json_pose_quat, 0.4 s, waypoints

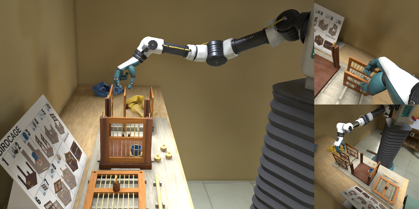R 492 -656 220, 14 23 -96, 87 -50 1, 26, tips 15 26 125, 24 67 125, 6 67 125, -9 40 66, -21 39 59. Base. Camera 1132 508 621, -54 -76 -34, -82 56 5
{"arm": {"position": [0.492, -0.656, 0.220], "rotation": [0.063, -0.858, -0.496, -0.119], "gripper": 0.026, "thumb": [0.015, 0.026, 0.125], "index": [0.024, 0.067, 0.125], "middle": [0.006, 0.067, 0.125], "ring": [-0.009, 0.040, 0.066], "little": [-0.021, 0.039, 0.059]}, "base": [0.000, 0.000, 0.000]}

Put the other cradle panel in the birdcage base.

{"arm": {"position": [0.491, -0.655, 0.194], "rotation": [0.065, -0.858, -0.497, -0.114], "thumb": [0.015, 0.025, 0.124], "index": [0.023, 0.067, 0.125]}}
